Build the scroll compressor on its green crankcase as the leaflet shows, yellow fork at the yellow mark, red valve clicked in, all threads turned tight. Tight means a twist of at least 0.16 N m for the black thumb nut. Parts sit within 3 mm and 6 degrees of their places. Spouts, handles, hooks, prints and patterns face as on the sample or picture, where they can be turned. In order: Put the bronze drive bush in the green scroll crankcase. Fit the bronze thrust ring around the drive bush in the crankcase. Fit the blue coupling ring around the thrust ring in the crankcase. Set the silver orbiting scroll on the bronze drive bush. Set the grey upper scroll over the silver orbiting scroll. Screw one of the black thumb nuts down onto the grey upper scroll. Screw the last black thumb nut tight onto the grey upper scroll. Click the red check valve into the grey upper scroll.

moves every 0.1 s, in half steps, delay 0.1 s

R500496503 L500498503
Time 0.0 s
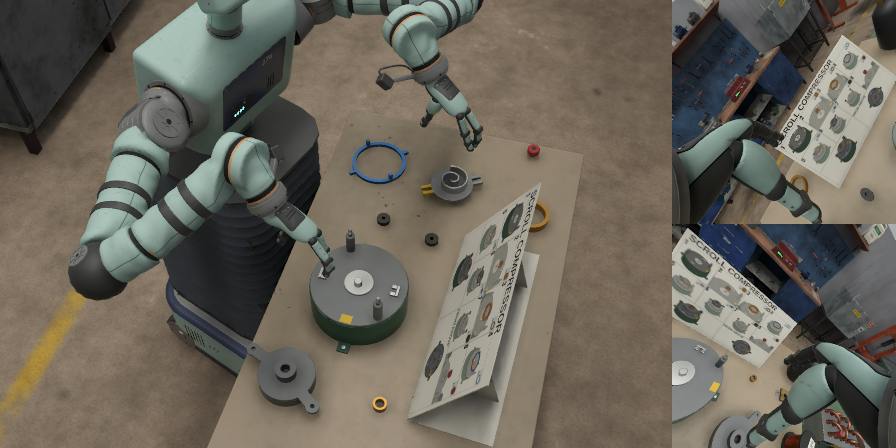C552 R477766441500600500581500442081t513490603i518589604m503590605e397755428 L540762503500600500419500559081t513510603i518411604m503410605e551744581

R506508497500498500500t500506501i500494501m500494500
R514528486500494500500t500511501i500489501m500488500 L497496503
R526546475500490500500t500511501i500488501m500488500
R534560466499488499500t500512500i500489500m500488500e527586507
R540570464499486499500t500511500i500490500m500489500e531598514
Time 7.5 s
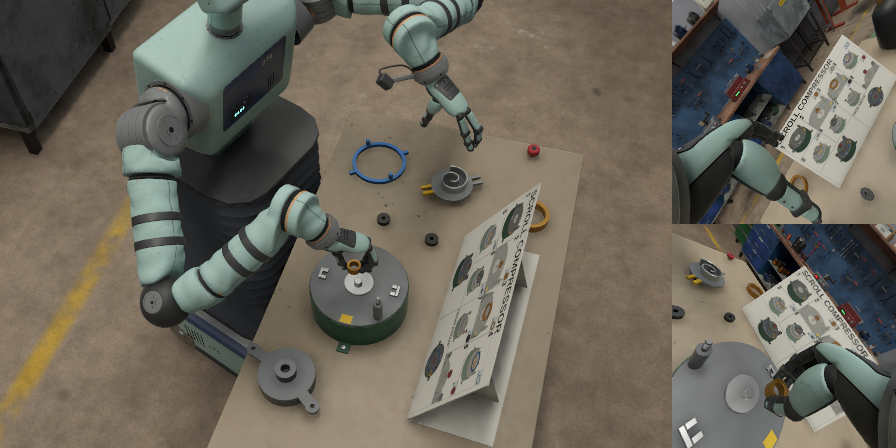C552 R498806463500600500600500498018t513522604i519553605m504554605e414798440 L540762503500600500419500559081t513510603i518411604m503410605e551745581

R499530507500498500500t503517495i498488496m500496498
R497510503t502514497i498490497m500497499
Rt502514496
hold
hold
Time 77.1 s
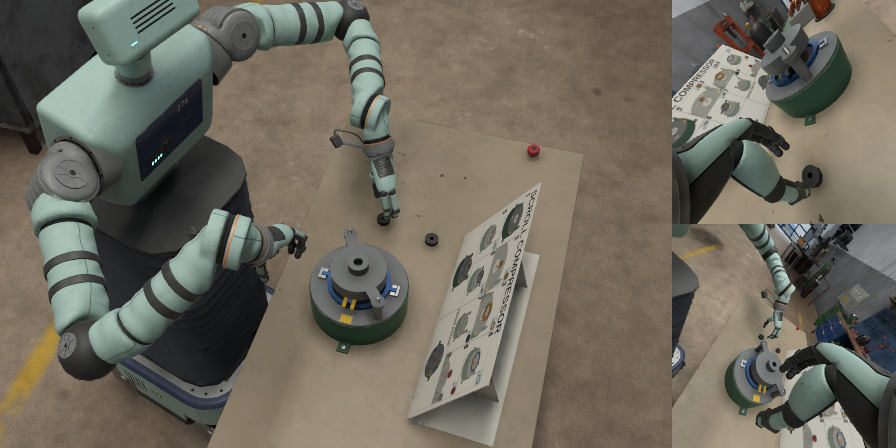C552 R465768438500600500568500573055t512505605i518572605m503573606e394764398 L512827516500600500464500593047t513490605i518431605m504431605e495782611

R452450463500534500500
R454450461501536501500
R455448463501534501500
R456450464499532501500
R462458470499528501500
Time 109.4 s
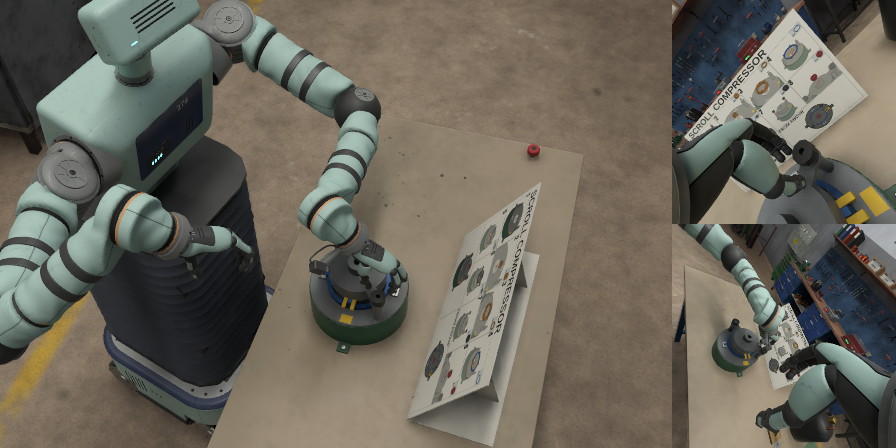C552 R447747423500600500595500531055t512505605i518572605m503573606e368746395 L508807452500600500402500520029t513482605i518440605m503440605e499772530

L498496441
L517496486
L524496544
L518498584
L500498565
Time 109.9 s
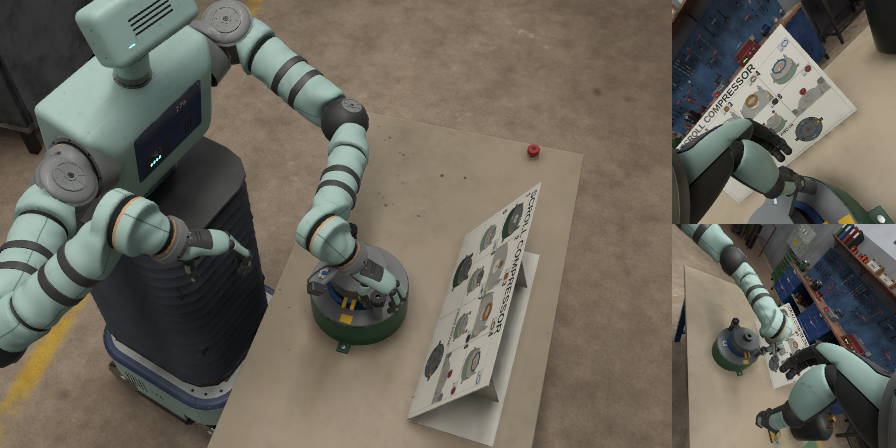C552 R446748422500600500595500531055t512505605i518572605m503573606e368745395 L508807444500600500402500520030t514482605i518440605m503440605e495771524

L479498521e506498509
L473498462
L479496422
L498496441
L517496486
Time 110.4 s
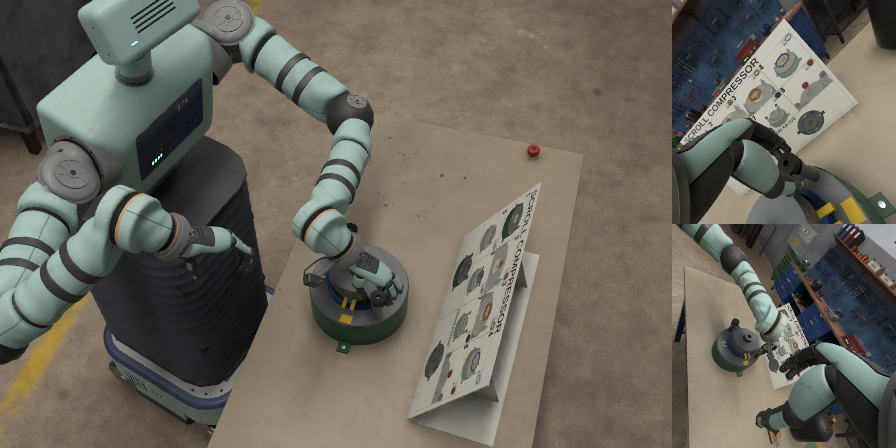C552 R447748422500600500595500531055t512505605i518572605m503573606e368746395 L506807443500600500402500519031t512481605i517439605m503437606e494770522

L525496545
L518498584
L500498565
L479498521
L473498462
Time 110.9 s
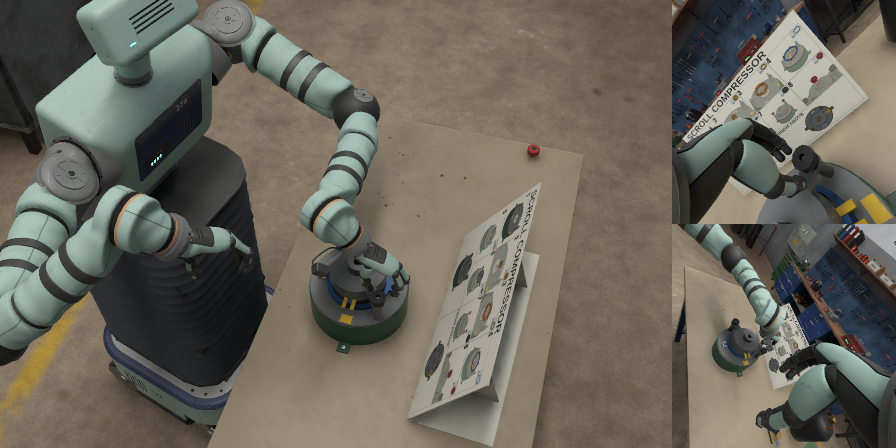C552 R447747423500600500595500531055t512505605i518572605m503573606e368746395 L509807451500600499402500520030t513482605i518440605m503440605e499772530

L479496422
L498496441
L517496486
L524496544
L518498584
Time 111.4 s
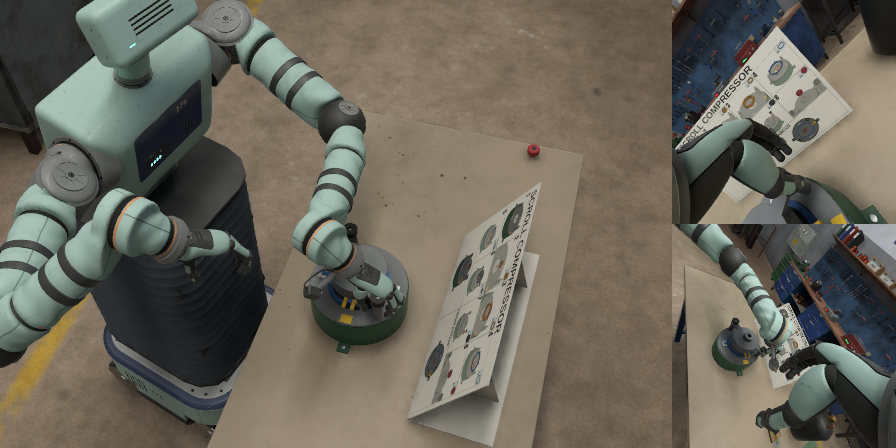C552 R446748421500600501595500531055t512505605i518572605m503573606e368746395 L507807440500600500402500519029t512481605i518440605m503440605e492770520

L498498566
L479498521e506498509
L473498462
L479496422
L498496441
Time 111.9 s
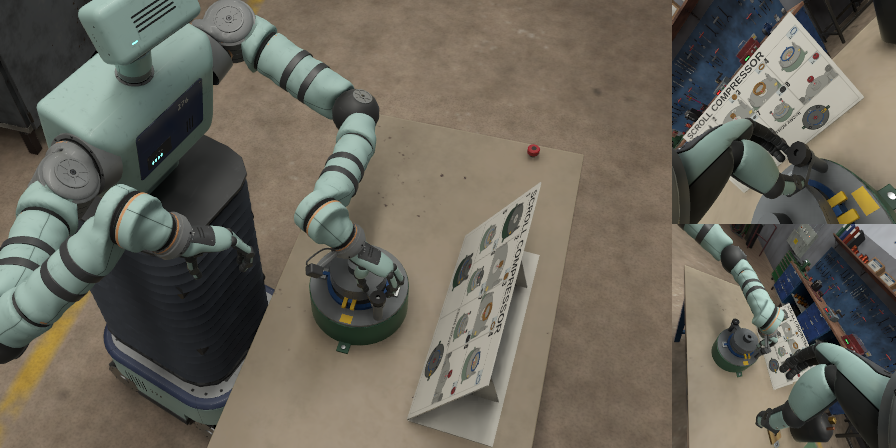C552 R447747423500600500595500531055t512505605i518572605m503573606e368746395 L507808448500600500402500519030t512481605i517437606m503440605e497771526

L517498486
L525496545
L518496584
L500498565
L481498524
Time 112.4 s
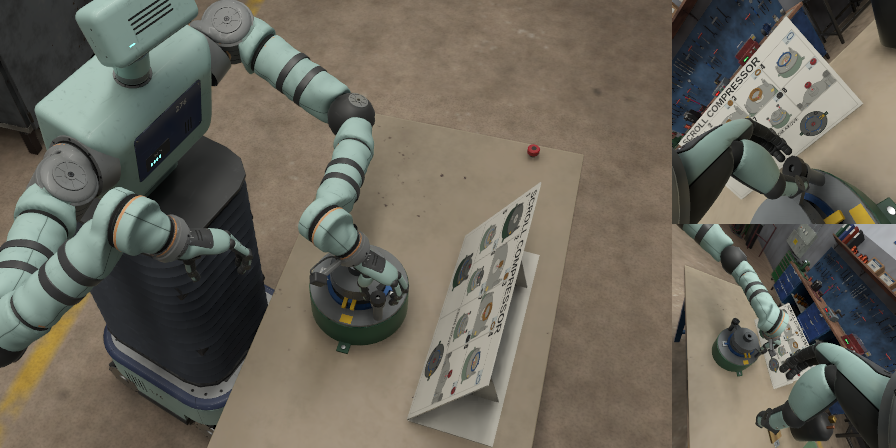C552 R446748422500600500595500531055t512505605i518572605m503573606e368745395 L509808449500600499402500520032t514484605i518440605m503440605e498772528

L483498483
L495496460
L500496472
hold
hold
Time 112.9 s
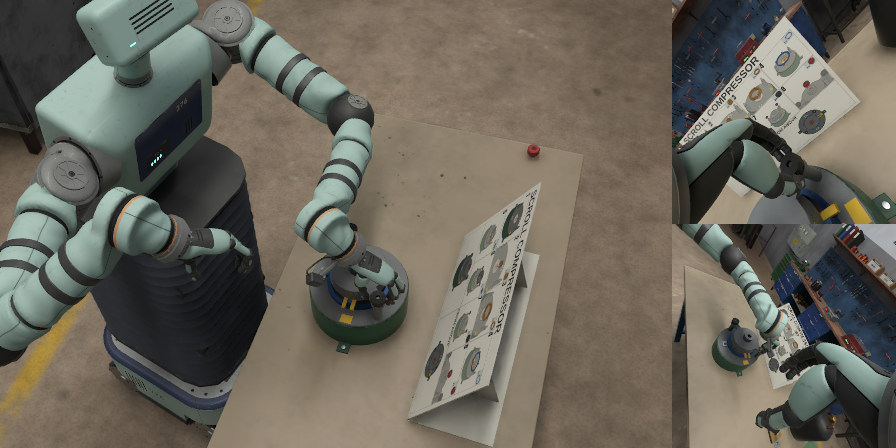C552 R446748422500600500595500531055t512505605i518572605m503573606e368746395 L507808446500600500402500520029t512481605i518440605m503440605e496772525

hold
hold
hold
L489496480
L480496463
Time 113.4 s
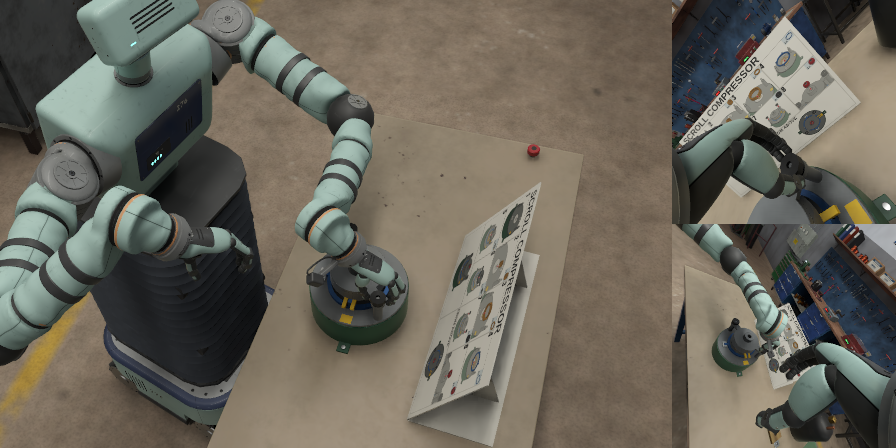C552 R446748422500600500595500531055t512505605i518572605m503573606e368746395 L507808446500600500402500520029t512481605i518440605m503440605e496772525

L497498472
L518498496
L525496545
L516496582
L498498566
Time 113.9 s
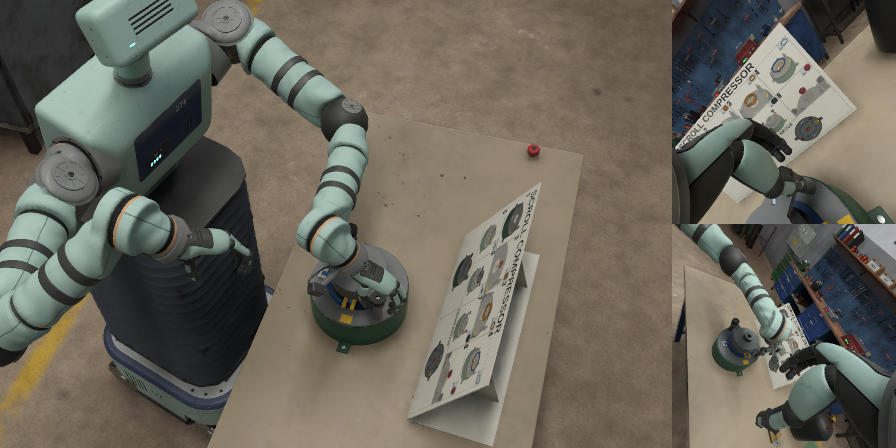C552 R446748422500600500595500531055t512505605i518572605m503573606e368745395 L509808444500600500402500520030t514482605i518440605m503440605e495771524

L480498522
L472498463
L478498423
L498496441
L517496483
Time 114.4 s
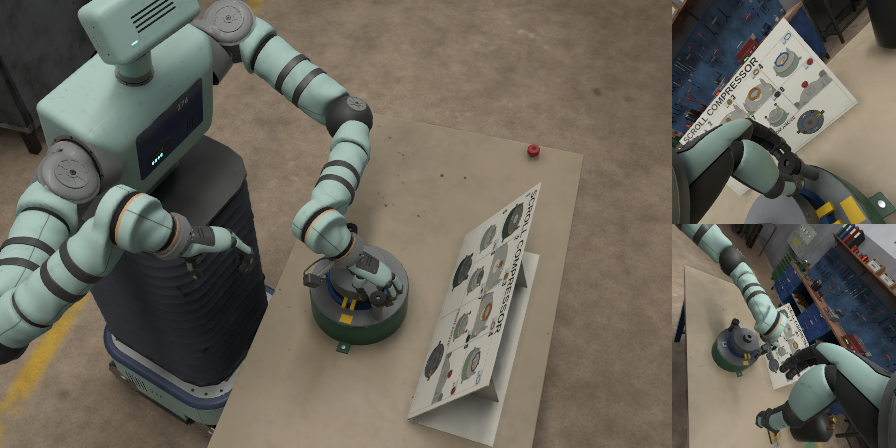C552 R447748422500600500595500531055t512505605i518572605m503573606e368746395 L506808443500600500402500519031t512481605i517438605m503437606e493772522

L524496544e529502538
L519496585
L498498566
L479498521
L473498462
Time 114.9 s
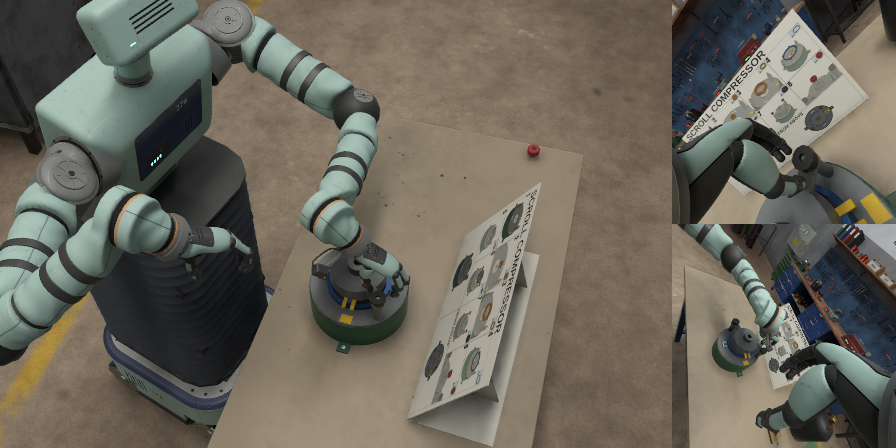C552 R447747423500600500595500531055t512505605i518572605m503573606e368745395 L509808451500600499402500520030t513482605i518440605m503440605e499773530

L481496423
L498496441
L516496485
L524496544
L519496582
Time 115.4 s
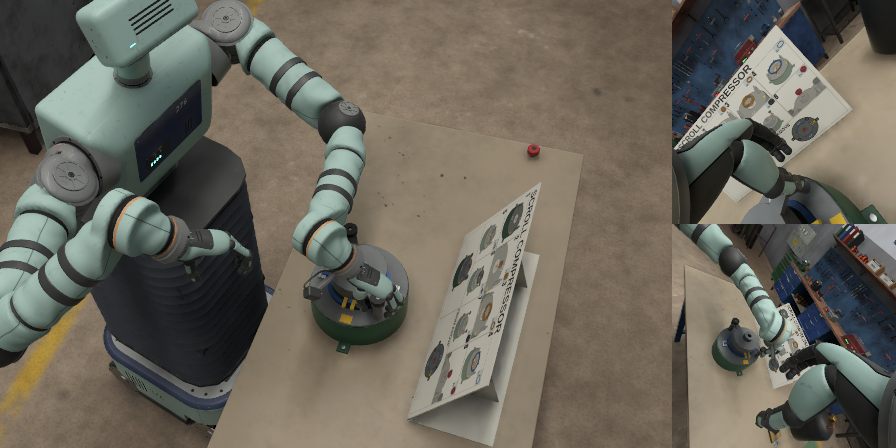C552 R446748421500600501595500531055t512505605i518572605m503573606e368746395 L507808440500600501402500519029t512481605i518440605m503440605e492770520

L500498565
L481498527
L483498483
L495498460
L500496472
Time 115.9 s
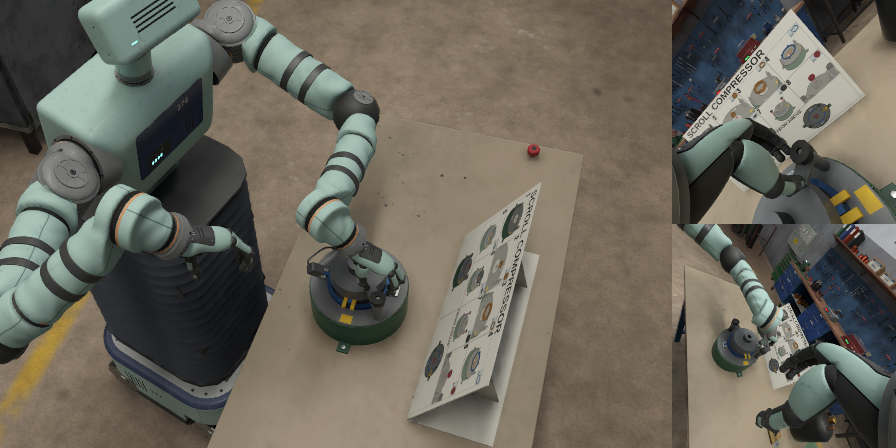C552 R447747422500600500595500531055t512505605i518572605m503573606e368746395 L507808450500600499402500520029t512481605i518440605m503440605e497773528

hold
hold
hold
hold
hold
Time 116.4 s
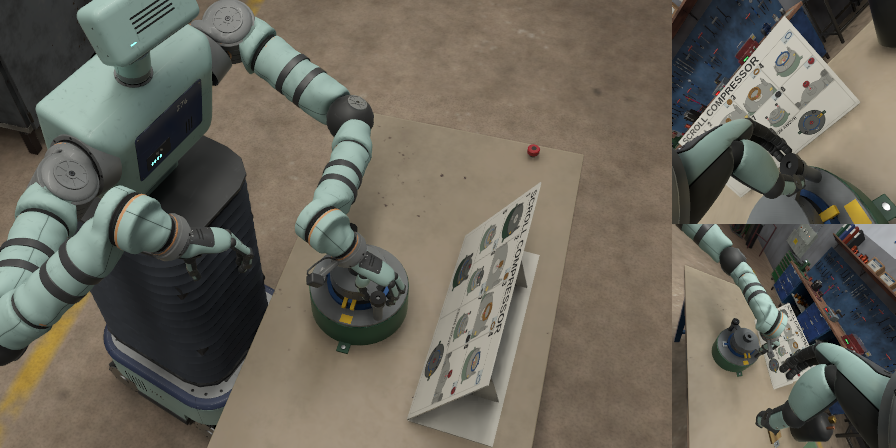C552 R446748422500600500595500531055t512505605i518572605m503573606e368745395 L507808446500600500402500520029t512481605i518440605m503440605e495772525

L499498501t500499500i500505500m500505500
hold
L500498503i500505500m500505500
Lt501494499i500503499m500502499
Lt502480495i500510497m500505498
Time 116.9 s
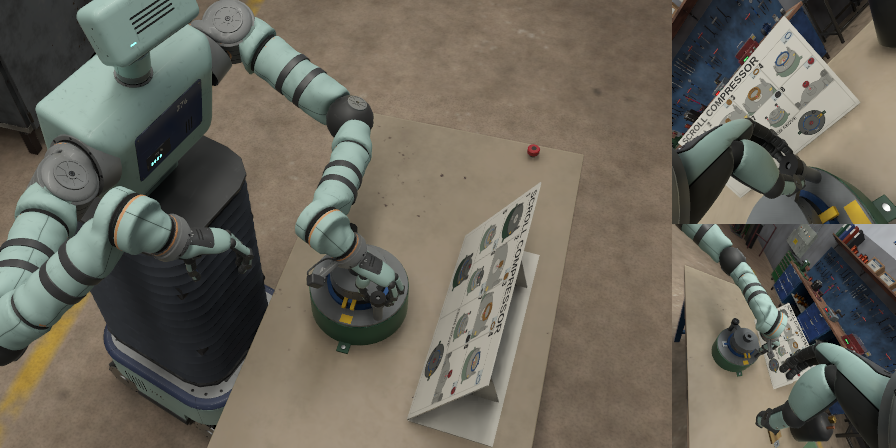C552 R446748422500600500595500531055t512505605i518572605m503573606e368746395 L508808446500600500402500520026t512481605i518443606m503443606e495772525

Lt503469488i499518493m500508496
Lt504467486i499520492m501510496
Lt503467486i499521492m501511496
hold
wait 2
L499496504500522500500
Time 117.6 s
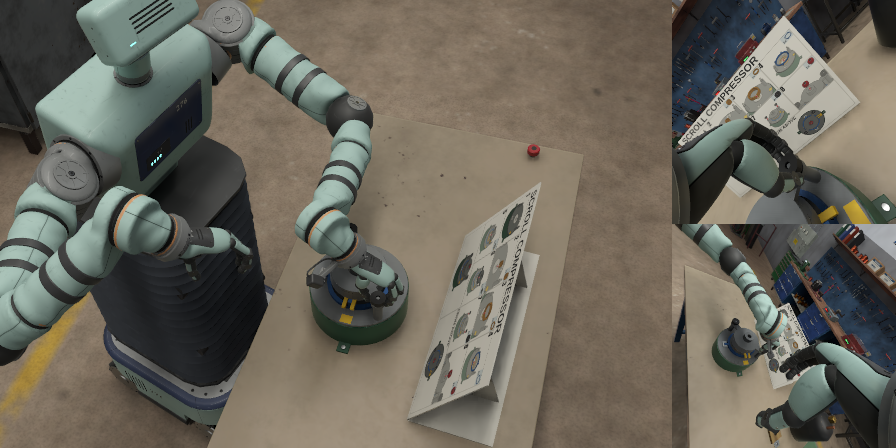C552 R446748422500600500595500531055t512505605i518572605m503573606e368746395 L507808446500600500402500520022t513478604i518444605m503444605e495772525

L499496504500542500500
L500498503500548500500
L500496503500550500500
L500496503500550500500
L500498503499548501500
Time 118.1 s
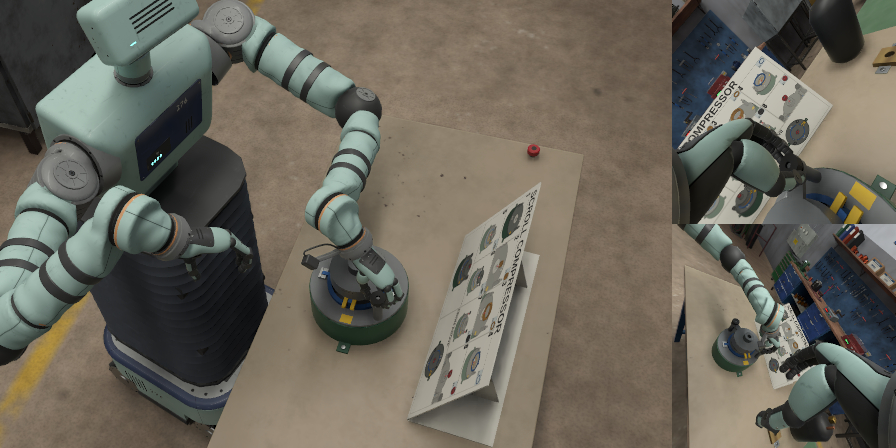C552 R446748422500600500595500531055t512505605i518572605m503573606e368746395 L507808446500600500417500556021t516478604i518444605m503445605e499774532

L500498503499548501500
L500496503500550500500t497468486
L499496501500550500500
L499496501499546501500t494468486i500522492
L499496501499528501500e504498510
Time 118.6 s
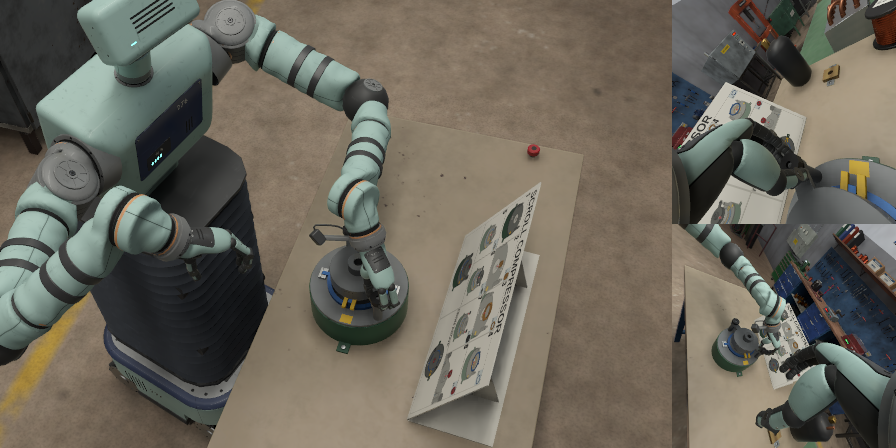C552 R446748422500600500595500531055t512505605i518572605m503573606e368746395 L508808446500600500451500587020t520478604i517444605m503446605e503775539

L499496501500510500500t492469486
hold
Lt491468485i495518492
L500496503500506500500
L500496503500532500500
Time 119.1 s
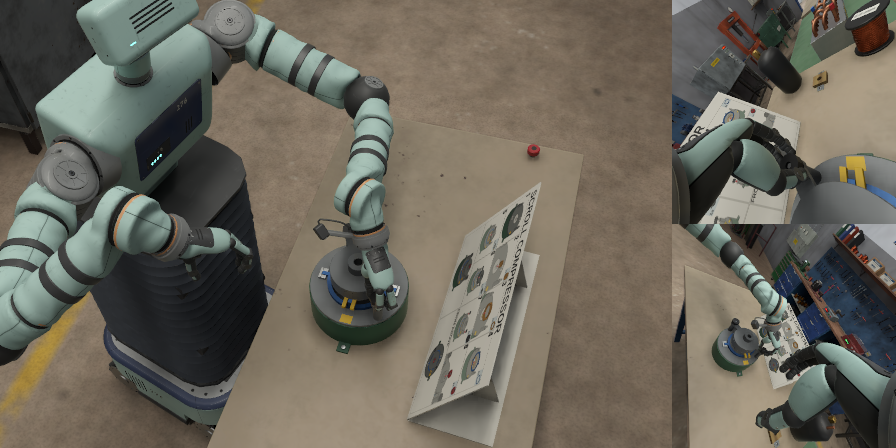C552 R446748422500600500595500531055t512505605i518572605m503573606e368746395 L507808446500600500458500591019t519477604i520446605m503446605e504775541

L501498504500552500500t491469486i498519492
L504496504499536499500
L504496504499514499500
L504496504500504500500
Lt489470486m502511495
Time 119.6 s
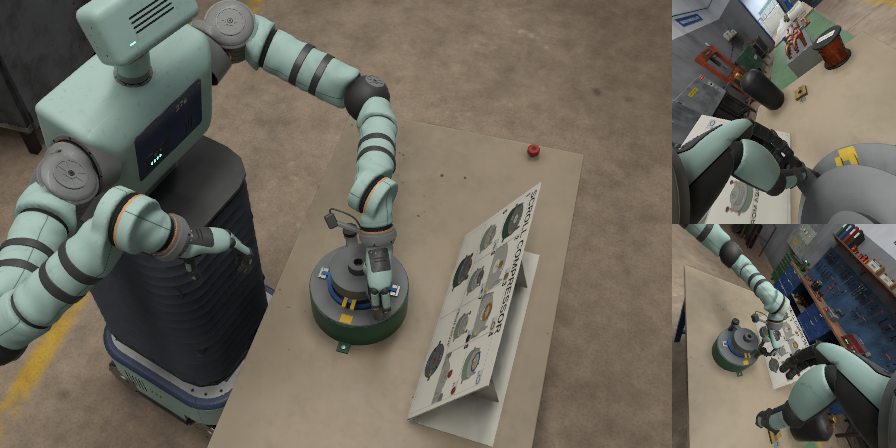C552 R446748422500600500595500531055t512505605i518572605m503573606e368746395 L507808446500600499483501599019t519477604i518446605m503445605e504776542

L503496503500506500500
L504498504501530499500t488469486
L504496504501552499500
L503496503500538500500t487469486m501510496
hold
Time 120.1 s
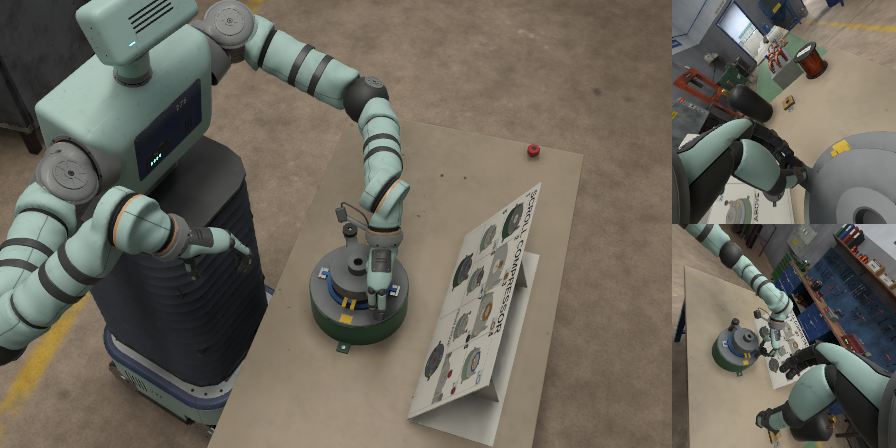C552 R446748422500600500595500531055t512505605i518572605m503573606e368746395 L507808446500600500506500600019t520477604i518446605m504445605e504776541

L507496504500504500500t486469485i499516494
hold
hold
Lt491476490i498511496m500508497
L508494503t495492498i499504499m500503499
Lt500501500i500499500m500499500
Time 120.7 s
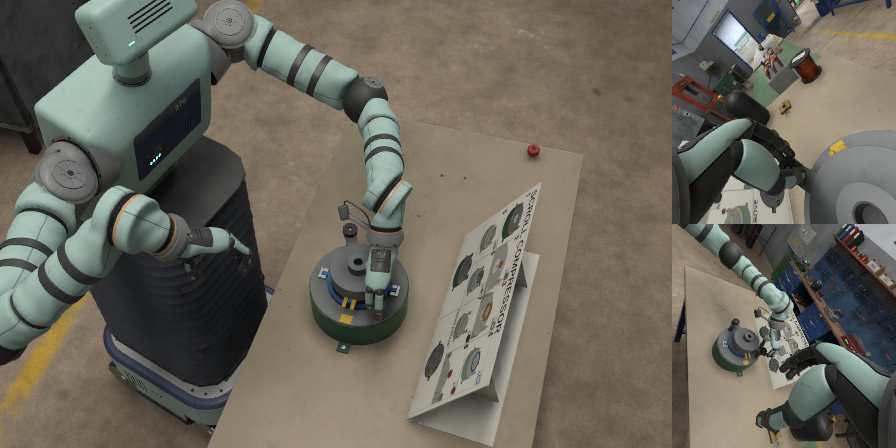C552 R446748422500600500595500531055t512505605i518572605m503573606e369746395 L506808446499600499509501600018t519476604i519448605m504444605e503776541

Lt499501500i500499500
L506496506501500499500t498502500i500498500m500498500
L504496504t497502500i500498500m500497500
L501492504t496505500i500495500m500494500
L501486504t493511500i499488500m500489500
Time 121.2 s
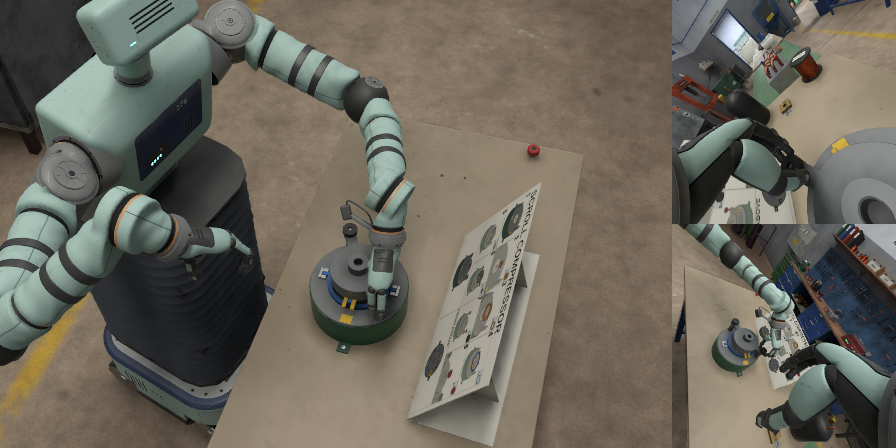C552 R446748422500600500595500531055t512505605i518572605m503573606e368746395 L507808446500600500509501600026t521481604i520443605m504442605e503776541

L500478503t492514499i499484499m500489500
L497470506t495509500i498489500m499493500
L491466520500496500500t498503500i499496500
L486464537500494500500
L480468562500490500500
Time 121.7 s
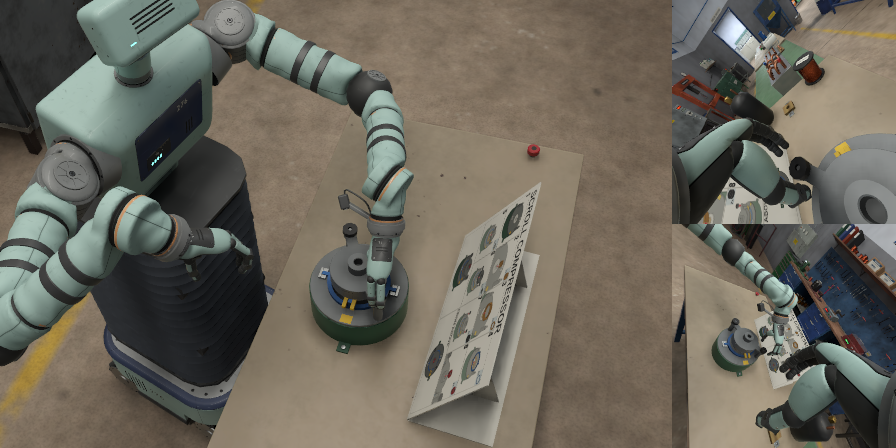C552 R446748422500600500595500531055t512505605i518572605m503573606e368746395 L507801448500600500507500600050t513492604i518429605m504431605e505772542

L471476585501488501500t500499500
L465482596501488501500
L467486597501488501500
L468492596501488501500
L468498590501488501500
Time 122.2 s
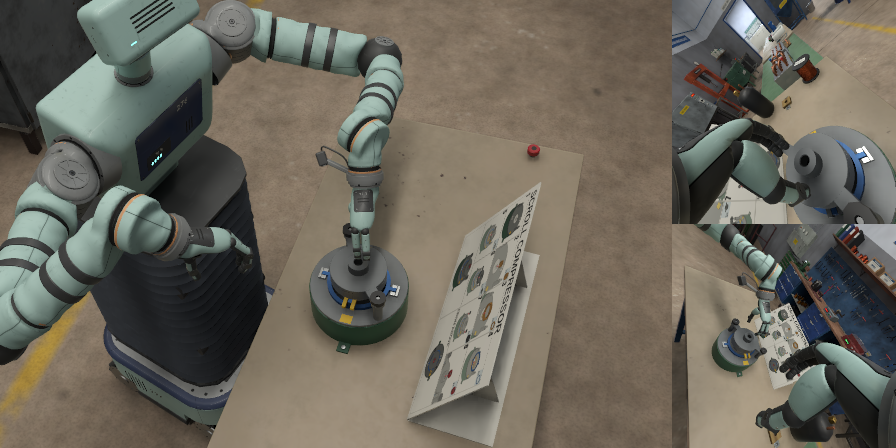C552 R446748422500600500595500531055t512505605i518572605m503573606e368746395 L499796472500600500496500600048t513491604i518430605m503431605e510770563

L474510571501490501500
L483520545501492501500
L491514523
hold
hold
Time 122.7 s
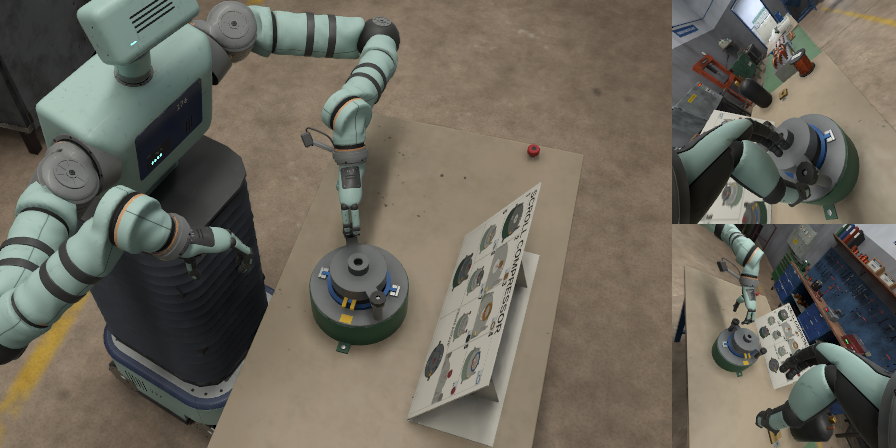C552 R446748422500600500595500531055t512505605i518572605m503573606e368746395 L495799485500600500489500599048t513491604i518430605m503431605e510770579

hold
L500518503t500497500i500503500m500503500
L500536503t500495500m500501500
L499538501t501485498i500510499m500505499
L499530501t500498500i500502500m500501500
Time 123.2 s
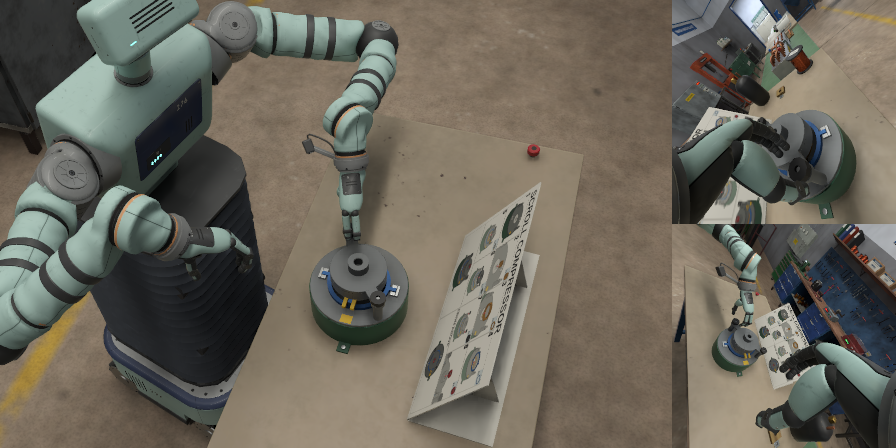C552 R446748422500600500595500531055t512505605i518572605m503573606e368746395 L495805485500600500489500599043t513488604i518433605m503432605e509772579

L499516501t500488498i500509499m500506499
Lt499505501i500497501m500500501
hold
Lt500507501
Li500498500m500499500
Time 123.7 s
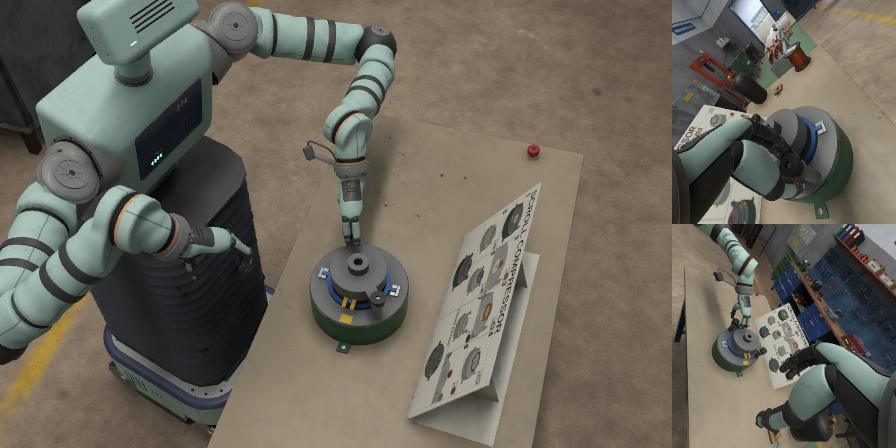C552 R446748422500600500595500531055t512505605i518572605m503573606e368746395 L495808485500600500489500599037t512485604i518435606m503435606e509775580

Lt500497500i500504500m500504500
Lt500494500i500506500m500506500
hold
Lt500495500i500507500m500506500
Lt500495500i500507500m500506500
Li500507500m500506500
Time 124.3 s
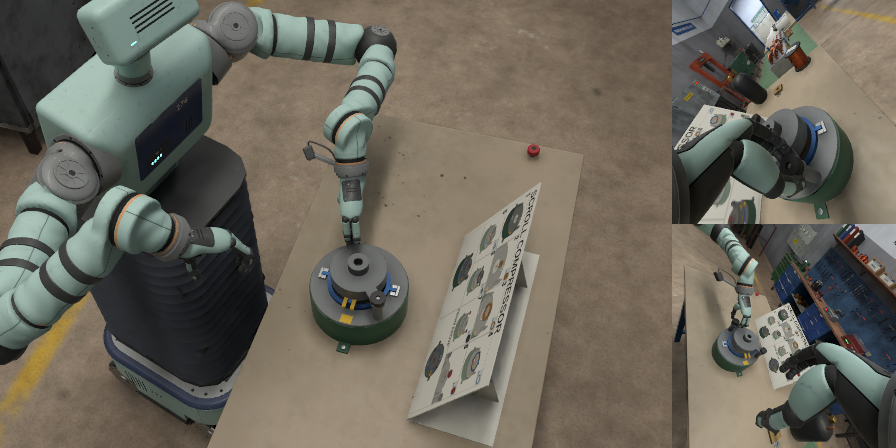C552 R446748422500600500595500531055t512505605i518572605m503573606e368746395 L495808485500600500489500599029t513482605i518440606m503440606e509775580

Lt500501500i500502500m500506500
Lt500493498i499507498m500503498
Lt502479494i499514495m500506497
Lt503468487i499521491m501509495
Lt504466486i499522491m501511496
Li499523491
Lm500511495
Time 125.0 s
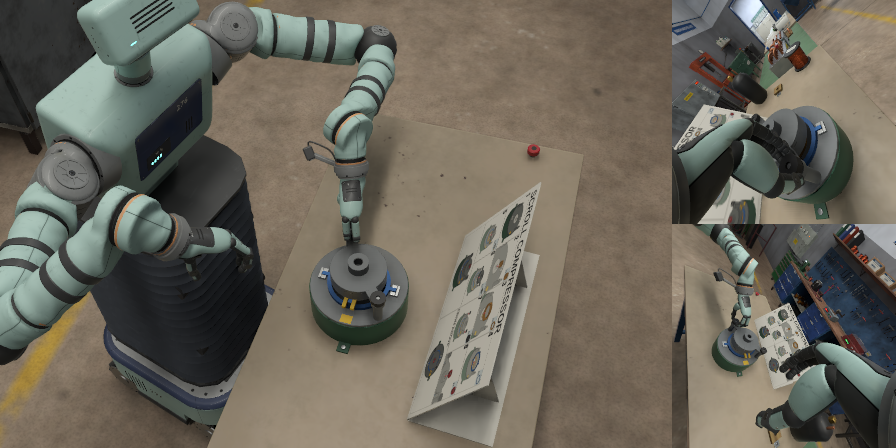C552 R446748422500600500595500531055t512505605i518572605m503573606e368746395 L495808485500600500489500599021t513479604i518445605m504445605e509775580

hold
Lt503467486
hold
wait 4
L500496503500524500500t505467485m501512495
L500496503500546500500
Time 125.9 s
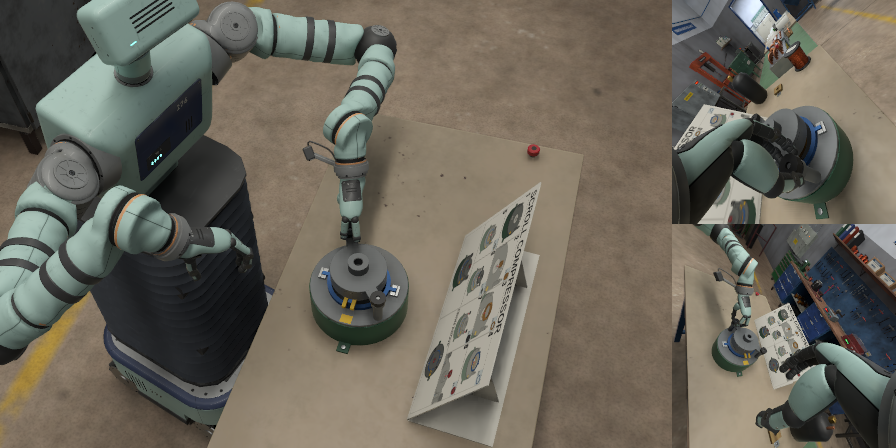C552 R446748422500600500595500531055t512505605i518572605m503573606e368746395 L495808485500600500489500599020t513479604i524448605m503445605e509775580

L499496501500554500500i493521490e499510493
L499496501499556501500
L499496501499556501500
L500496503499550499500t497469487m502510496
L500496503499530499500
